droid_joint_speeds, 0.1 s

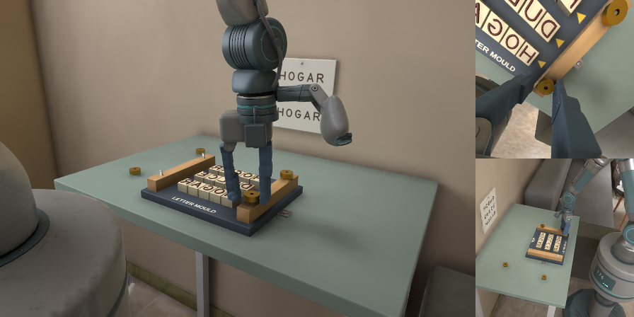R joints 68 24 131 -8 22 141, 172 -384 59, -3 -7 -100, -36 -93 7, 35. Torso joints 151. Base. Camera -348 -220 311, 92 -22 -32, -22 -97 2

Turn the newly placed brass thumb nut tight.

[0.01, -0.01, 0.00, 0.39, -0.04, -2.54, 0.61, 0.000, 0.000, 0.000, 0.00]
